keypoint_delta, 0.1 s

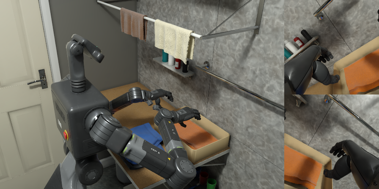R 241 793 1212, 43 82 37, 72 -56 41, 56, tips 15 11 124, 21 82 126, 4 82 125, -13 83 121, -28 85 109. L 137 793 1390, 50 83 25, -72 56 -42, 56, tips 15 -11 124, 21 -83 125, 4 -83 125, -12 -83 122, -28 -85 110. Base. Camera 1806, 0 46 89, 100 1 0

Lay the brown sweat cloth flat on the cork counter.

R502501498502497502496502498t500500500m500500500r500500500l500500500 L502500498496503498503498502t500500500i500500500m500500500r499500500l500500500 B499518499
